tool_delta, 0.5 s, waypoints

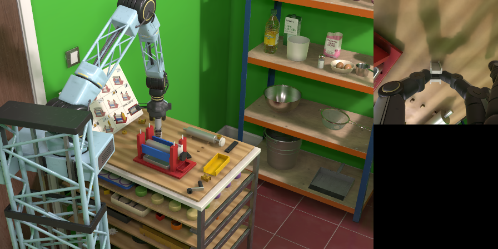R -140 1285 2111, -1 100 6, -7 -6 100, 15, tips 0 -21 175, 30 107 170, 0 18 177, -30 107 170. Base. Camera 1347, 0 51 86, 100 0 0

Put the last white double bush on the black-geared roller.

R502503424500500499486t500506498i500497502m500491497r500497502 B500500500
